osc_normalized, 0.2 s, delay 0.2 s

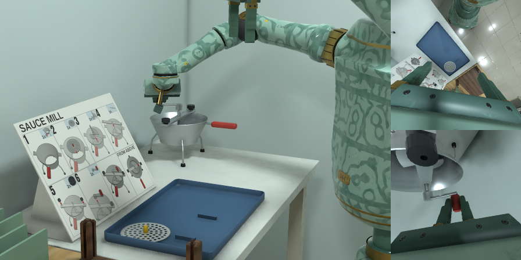R 485 -647 203, -7 -84 -53, 100 -8 0, 20. L 410 -35 472, 0 0 -100, 0 100 0, 110. Base. Camera 841 1307 612, -23 -94 -25, -97 23 1

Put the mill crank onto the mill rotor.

[0.000, 0.000, -0.006, 0.000, 0.000, 0.000, 1.00, 0.000, 0.000, 0.000, 0.000, 0.000, 0.000, -1.00, 0.000, 0.000, 0.000]
